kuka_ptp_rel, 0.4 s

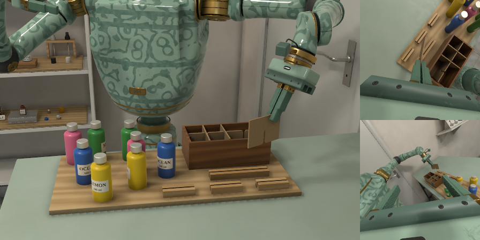R joints 54 30 -12 119 -97 91 -38, 412 -85 1226, -2 98 -18, 98 -2 -19, 110. L joints 111 83 -105 94 -94 75 -56, 501 459 1009, 36 -31 -88, -66 -75 -1, 2. Torso joints 315. Base. Camera 1441 506 1370, -89 -25 -38, -27 96 1

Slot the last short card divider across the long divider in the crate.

L: PTP_REL {A1 0.10, A2 7.40, A3 1.64, A4 18.30, A5 -15.21, A6 -2.64, A7 32.62}
L: GRIP(0.0)
